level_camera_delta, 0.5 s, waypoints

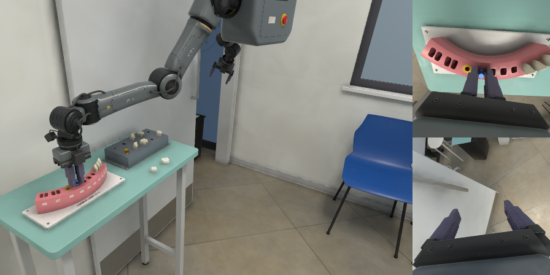R 99 404 1714, -26 84 48, 93 35 -10, 94. L -385 539 785, 0 100 0, 61 0 79, 18. Base. Camera 618, 2 42 91, 100 -6 0

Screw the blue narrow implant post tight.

R500500500 L500499499500372499500 B500500500
